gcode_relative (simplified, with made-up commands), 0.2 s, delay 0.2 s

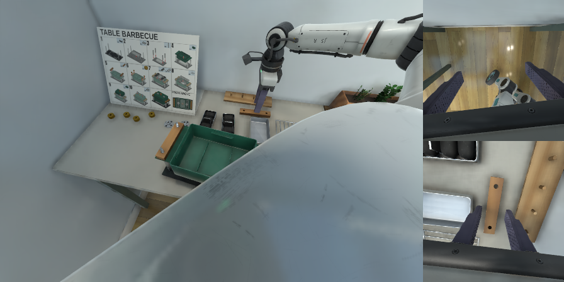R 415 -496 851, 0 0 -100, 69 -72 0, 48. L 300 470 1014, 0 0 -100, 77 -64 0, 128. Base. Head -36 55. Camera 128 -42 1294, 46 -34 -82, -59 -81 0

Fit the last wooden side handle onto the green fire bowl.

T1 G91 G1 X-0.7 Y1.4 Z-16.2
